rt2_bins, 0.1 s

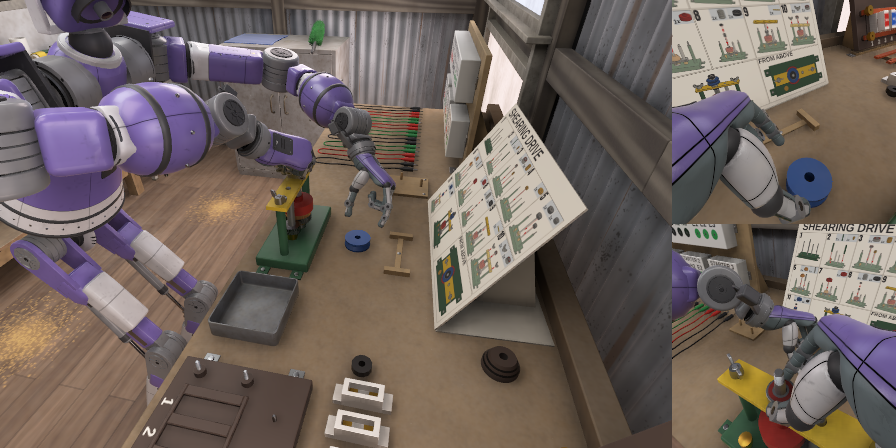R 474 0 165, -15 55 -82, 97 25 0, 14, tips 15 27 124, 15 68 125, 6 45 62, -10 43 55. L 623 20 56, -19 -54 -82, -94 33 1, 43, tips 15 -7 124, 15 -86 125, 7 -44 74, -10 -40 66. Base. Camera 694 -679 529, -16 80 -58, 98 19 0

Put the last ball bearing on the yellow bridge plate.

0 128 128 128 128 128 128 234 127 117 131 126 139 131 128 128 128 128 128 128 128 128 128 128 128 128 141 128 128 128 128 128 128 128 128 128 128 128 128 128 128 128
